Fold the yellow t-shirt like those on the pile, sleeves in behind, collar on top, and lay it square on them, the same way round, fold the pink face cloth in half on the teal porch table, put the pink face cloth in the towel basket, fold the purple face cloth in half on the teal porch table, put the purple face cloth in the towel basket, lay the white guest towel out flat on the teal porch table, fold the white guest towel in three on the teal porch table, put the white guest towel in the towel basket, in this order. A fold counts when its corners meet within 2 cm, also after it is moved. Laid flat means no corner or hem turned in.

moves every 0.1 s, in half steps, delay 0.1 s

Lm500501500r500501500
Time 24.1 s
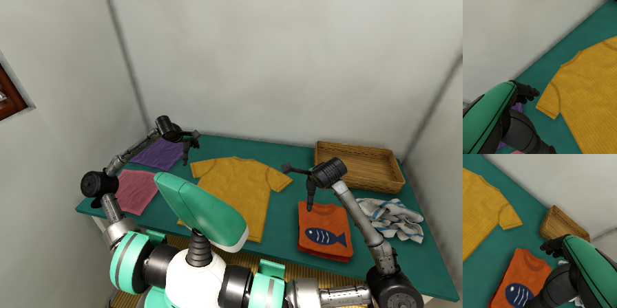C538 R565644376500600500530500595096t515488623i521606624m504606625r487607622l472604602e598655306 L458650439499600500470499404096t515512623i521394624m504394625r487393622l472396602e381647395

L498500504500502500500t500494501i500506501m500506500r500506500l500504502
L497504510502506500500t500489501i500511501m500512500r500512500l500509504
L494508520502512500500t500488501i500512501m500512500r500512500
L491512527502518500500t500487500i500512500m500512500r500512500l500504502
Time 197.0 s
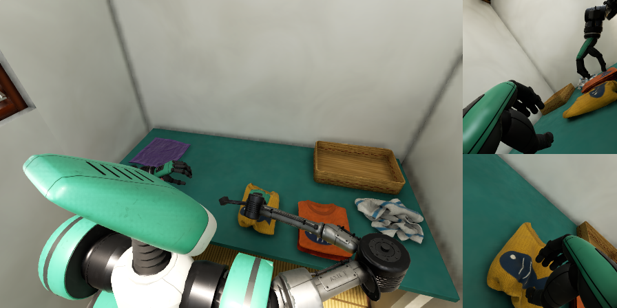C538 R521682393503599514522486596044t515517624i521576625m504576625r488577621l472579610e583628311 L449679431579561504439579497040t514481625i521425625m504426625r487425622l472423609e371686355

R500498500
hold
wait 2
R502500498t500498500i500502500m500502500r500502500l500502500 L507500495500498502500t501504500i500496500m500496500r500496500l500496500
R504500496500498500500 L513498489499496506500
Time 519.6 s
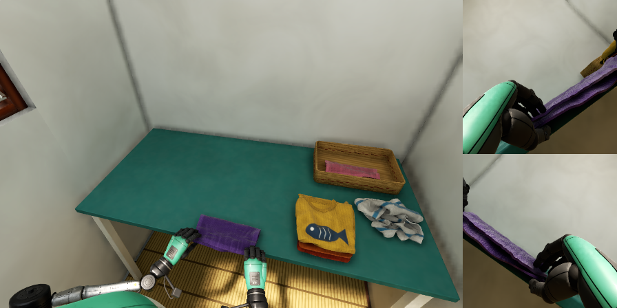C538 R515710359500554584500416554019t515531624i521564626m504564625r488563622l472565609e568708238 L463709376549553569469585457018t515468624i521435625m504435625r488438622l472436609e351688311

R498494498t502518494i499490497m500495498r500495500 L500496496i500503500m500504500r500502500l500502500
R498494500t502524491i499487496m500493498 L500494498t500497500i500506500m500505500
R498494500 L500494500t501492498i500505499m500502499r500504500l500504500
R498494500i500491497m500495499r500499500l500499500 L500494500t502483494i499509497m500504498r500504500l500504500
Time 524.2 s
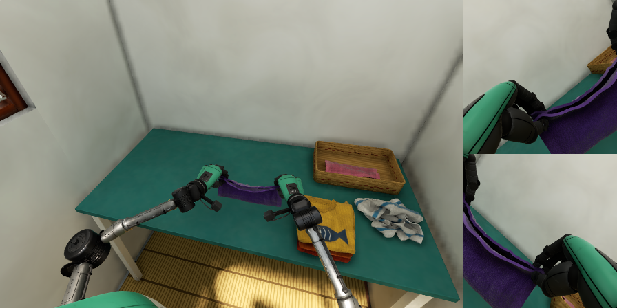C538 R547656398492578562490438578000t517543623i522558626m503555624r488551622l472554609e572670276 L494657408530579554462561431001t516459623i522442626m504444625r488449622l472448609e394661342

R548482526496494500500 L545482516498494500500
R546484524498496500500 L543484514498494502500
R540486522498496498500 L537488511498494502500e548478500
R533490517498496498500e488478519 L531492509
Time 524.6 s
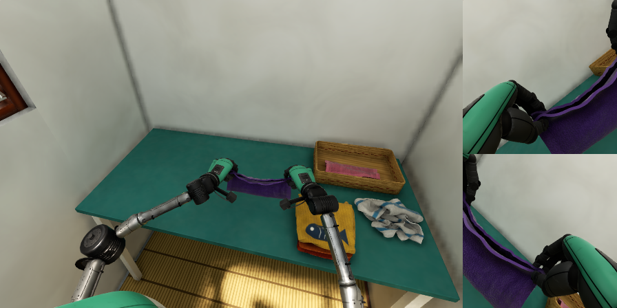C538 R556653404490580559487440579000t517543623i522558626m503555624r488551622l472554609e569666282 L504654412526581553464559428001t516459623i522442626m504444625r488449622l472448609e406657343

R523494514e491484513 L524492506500498500500
R515492507500500500500 L514494503500498500500
R508498503 L506498501
hold
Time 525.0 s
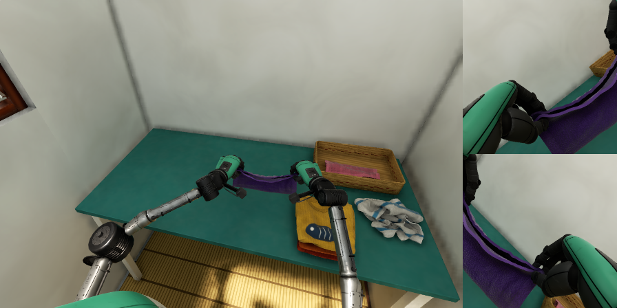C538 R561652406489581558485441579000t517543623i522558626m503555624r488551622l472554609e567664284 L508653413525581553465559427001t516459623i522442626m504444625r488449622l472448609e411655342

hold
hold
hold
hold
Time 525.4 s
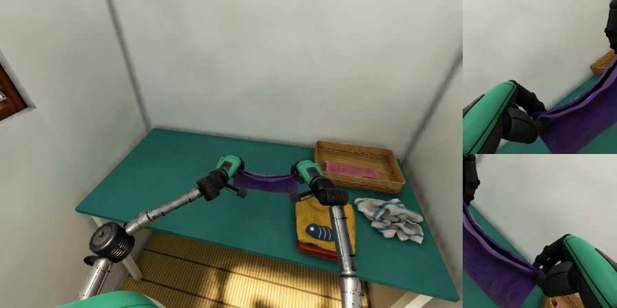C538 R561652407489581558485441579000t517543623i522558626m503555624r488551622l472554609e567664284 L508652413525581553465559427001t516459623i522442626m504444625r488449622l472448609e411655342

R498498498
hold
hold
hold
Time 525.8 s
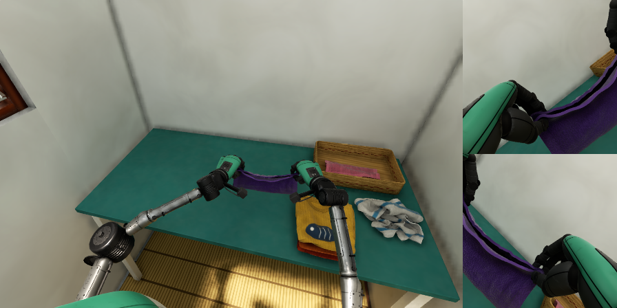C538 R561652406490581558485441579000t517543623i522558626m503555624r488551622l472554609e567664284 L508652413525581553465559427001t516459623i522442626m504444625r488449622l472448609e411655342

hold
hold
hold
hold
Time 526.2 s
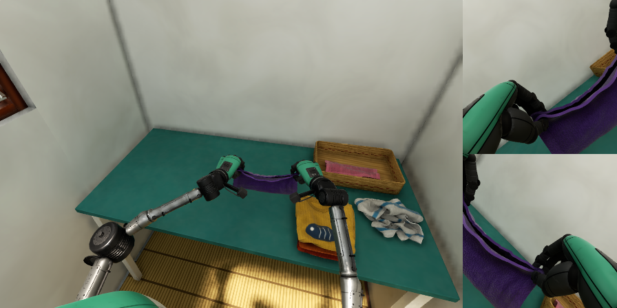C538 R561652406489581558485441579000t517543623i522558626m503555624r488551622l472554609e567664284 L508652413525581553465559427001t516459623i522442626m504444625r488449622l472448609e411655342

hold
hold
hold
hold
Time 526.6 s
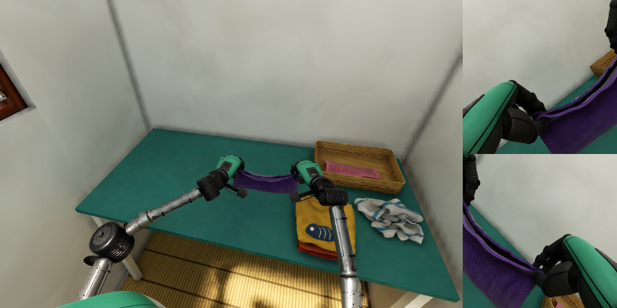C538 R561652406489581558485441579000t517543623i522558626m503555624r488551622l472554609e567664284 L508652413525581553465559427001t516459623i522442626m504444625r488449622l472448609e411655342

hold
hold
hold
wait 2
B501499500
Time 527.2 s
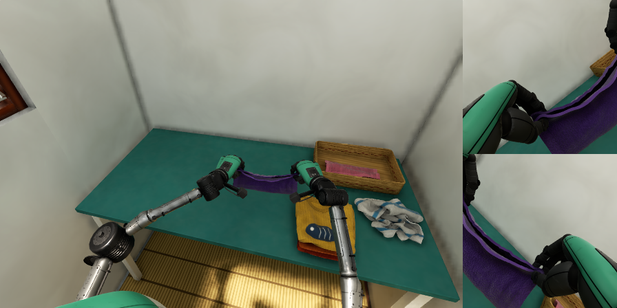C538 R561652406489581558485441579000t517543623i522558626m503555624r488551622l472554609e567664284 L508652413525581553465559427001t516459623i522442626m504444625r488449622l472448609e411655342

B504498499
B507497498
B509496497
B511495497
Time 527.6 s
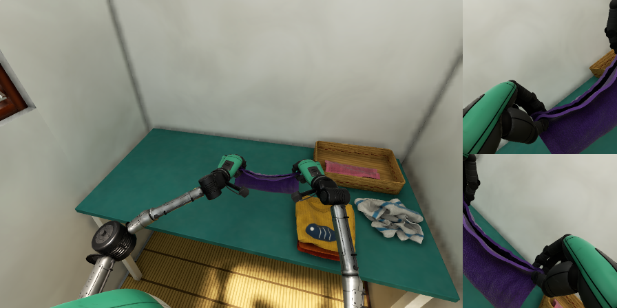C538 R564652408490581558486441580000t517543623i522558626m503555624r488551622l472554609e569664285 L511652415526581553465559427001t516459623i522442626m504444625r488449622l472448609e413655345

B514493497
B516492496
B518491496
B520491495
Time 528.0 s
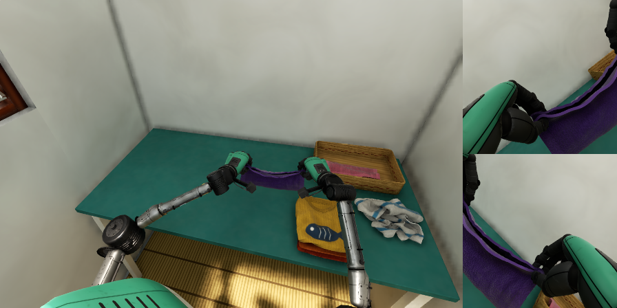C538 R571652412490581558487441580000t517543623i522558626m503555624r488551622l472554609e575664290 L518652420526581553464559428001t516459623i522442626m504444625r488449622l472448609e419655350

B523489494
B525488494
B526487494
B527487493
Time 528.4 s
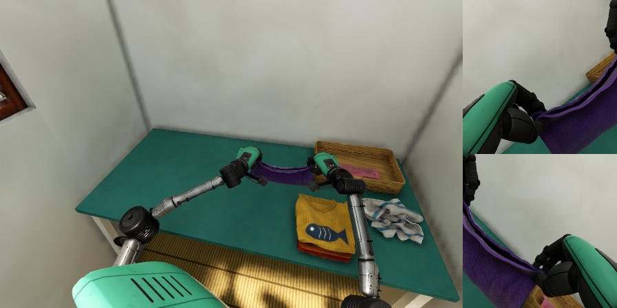C538 R582652418491581558488441580000t517543623i522558626m503555624r488551622l472554609e584664296 L530652427527581552463559428001t516459623i522442626m504444625r488449622l472448609e430655359

B529486492
B531485492
B532485492
B533484492
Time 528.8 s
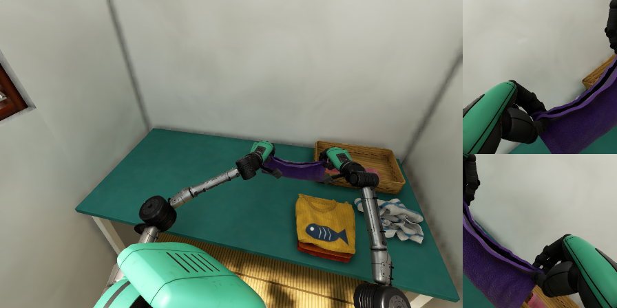C538 R597652426493581559490441580000t517543623i522558625m503555624r488551622l472554609e596664303 L544652436528581552461559429001t516459623i522442626m504444625r488449622l472448609e443655370

B534484491
B534483491
B534483491
B535483492
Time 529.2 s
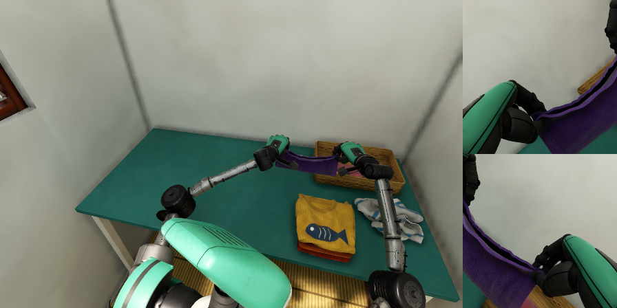C538 R613652434494581559492441580000t517543623i522558625m503555624r488551622l472554609e609664311 L561652445530581551459559430001t516459623i522442626m504444625r488449622l472448609e458655382

B535483491
B535483491
B535483491
B535483492
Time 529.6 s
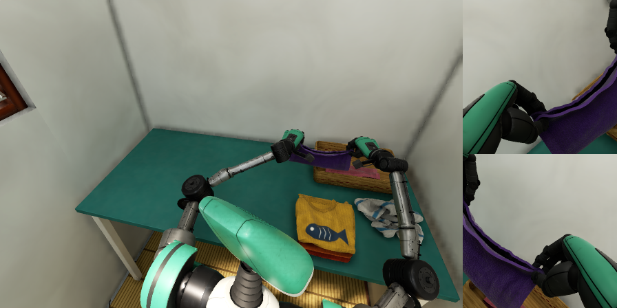C538 R630652441496581559494441581000t517543623i522558625m503555624r488551622l472554609e623664319 L578652454531581550458559431001t516459623i522442626m504444625r488449622l472448609e473655395

B534484492
B533484492
B532484491
B531485492
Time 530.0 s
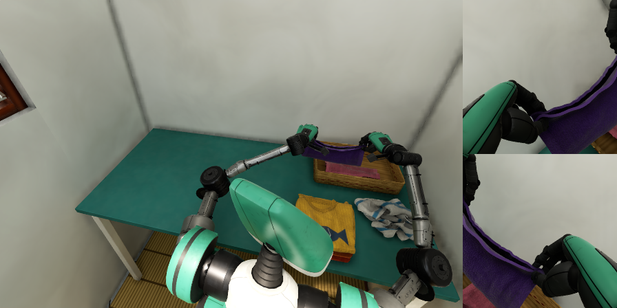C538 R648652449498581559496441581000t517543623i522558625m503555624r488551622l472554609e636664327 L597652464532581549456559432001t516459623i522442626m504444625r488449622l472448609e489655405

B529486493
B528487493
B527487493
B525488494
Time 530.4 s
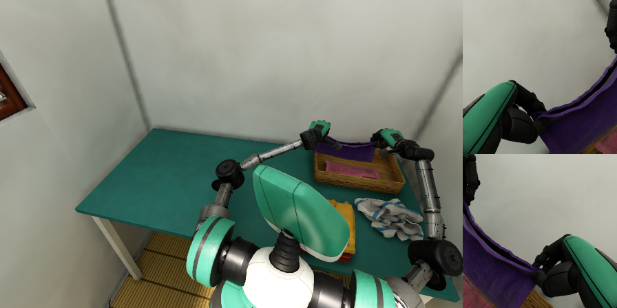C538 R660652454499581559498441581000t517543623i522558625m503555624r488551622l472554609e647664332 L609652470533581549454559433001t516459623i522442626m504444625r488449622l472448609e502655415

B523489494
B521490494
B518491495
B516492496
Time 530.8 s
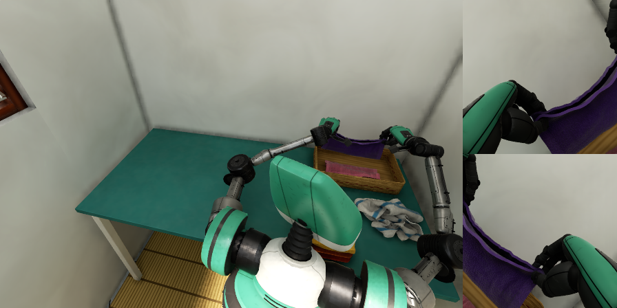C538 R671652458500581559499441581000t517543623i522558625m503555624r488551622l472554609e656664337 L620653474534581548453559434001t516459623i522442626m504444625r488449622l472448609e512655421

B514493497
B512494497
B510496498
B507497498
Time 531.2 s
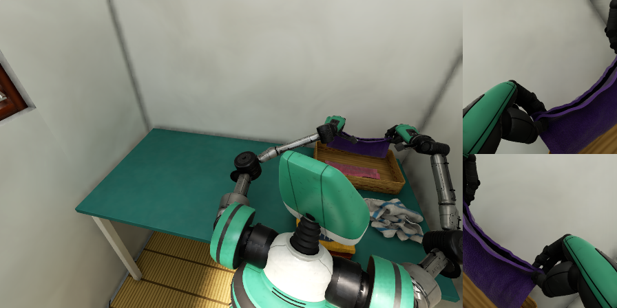C538 R677652461500581559500441581000t517543623i522558625m503555624r488551622l472554609e661664339 L627653477534581548453559434001t516459623i522442626m504444625r488449622l472448609e518655425

B504498499
hold
hold
hold
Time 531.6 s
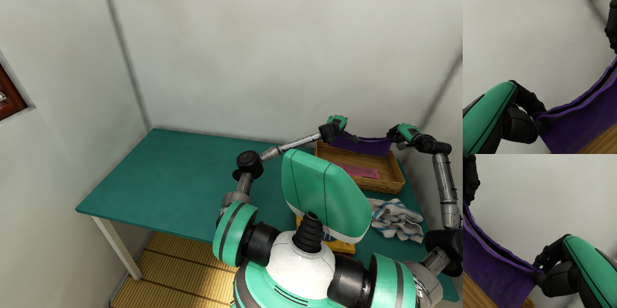C538 R678652461500581559500441581000t517543623i522558625m503555624r488551622l472554609e662664340 L628652477535581548453559435001t516459623i522442626m504444625r488449622l472448609e519655426

hold
hold
hold
hold
hold
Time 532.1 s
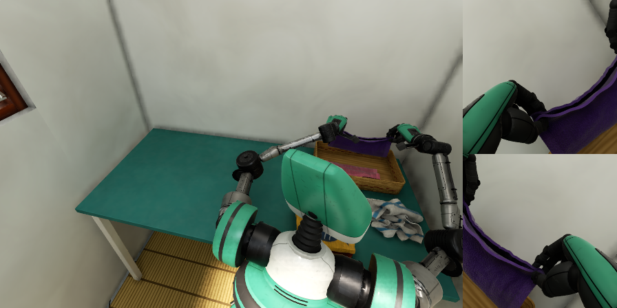C538 R678652461500581559500441581000t517543623i522558625m503555624r488551622l472554609e662664340 L628652478535581548453559435001t516459623i522442626m504444625r488449622l472448609e519655426

hold
R498498500e493518511
Re486532523
R500500500e482534526
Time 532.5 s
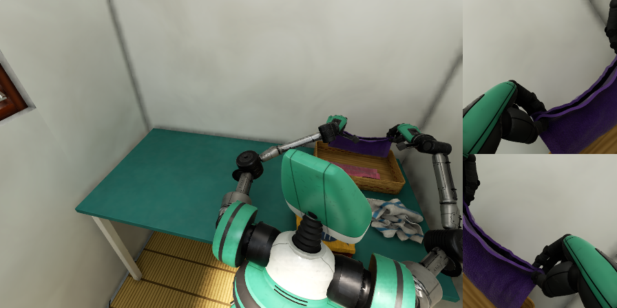C538 R678652461500581559500441581000t517543623i522558625m503555624r488551622l472554609e660667342 L628652477535581548453559435001t516459623i522442626m504444625r488449622l472448609e519655426

R500496500e477530528
Re475530530
Re473528530
R500498500500500498500e471526532
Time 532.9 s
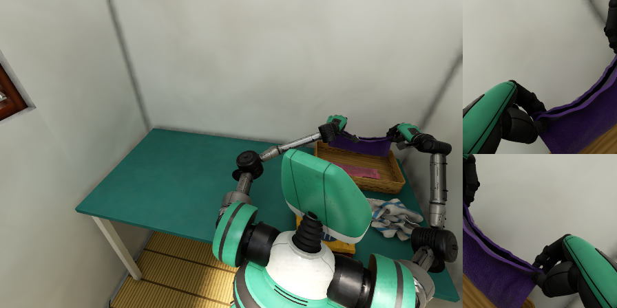C538 R678652461500581559500441581000t517543623i522558625m503555624r488551622l472554609e655674348 L628653477534581548453559435001t516459623i522442626m504444625r488449622l472448609e519655426

Re467522533
R500498498e465520533
Re463514533
R500498500e461510533
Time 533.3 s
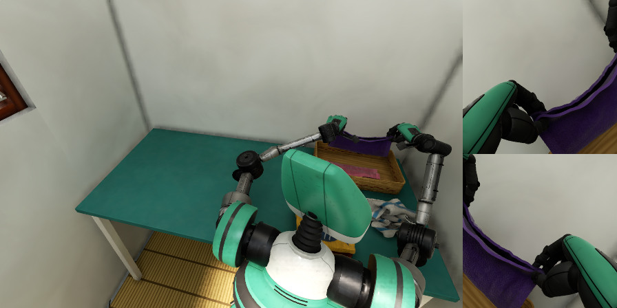C538 R678652461500581559500441581000t517543623i522558625m503555624r488551622l472554609e648678355 L628652478535581548453559435001t516459623i522442626m504444625r488449622l472448609e519655426

Re461506533
R500498502 L500500502
R501500506 L501500506
R505500511502500500500 L503500510
